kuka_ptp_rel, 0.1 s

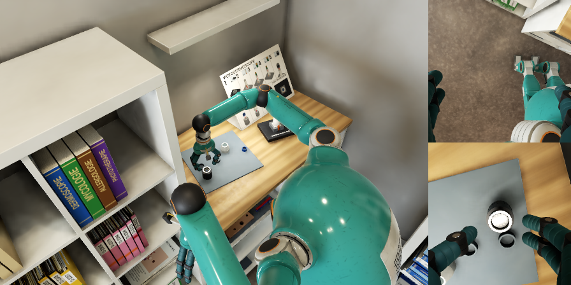R joints 113 55 -73 97 96 -91 21, 520 -103 92, 0 1 -100, 69 73 1, 53, tips 0 -35 145, 12 34 147, -12 35 147. L joints 73 137 -8 118 -35 106 -55, 265 339 345, 1 -1 -100, 0 -100 1, 126, tips 0 75 145, 12 -74 147, -12 -74 147. Torso joints 382. Base. Camera 11 621 1120, 38 -59 -71, -87 -48 -6

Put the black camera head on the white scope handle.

R: PTP_REL {A1 -0.95, A2 -0.20, A3 -0.35, A4 0.19, A5 -0.90, A6 0.83, A7 0.09}
R: GRIP(53.0)
